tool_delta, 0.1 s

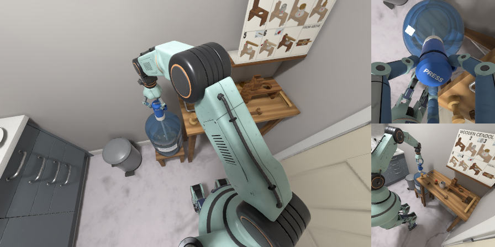R -166 591 476, 0 100 0, 93 0 37, 53, tips 0 -33 146, 31 17 146, -30 17 145. Base. Camera 685, 0 86 51, 100 0 0

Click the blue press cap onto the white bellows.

R500500501500500500506t500496500i504502500m497502500 B500500500
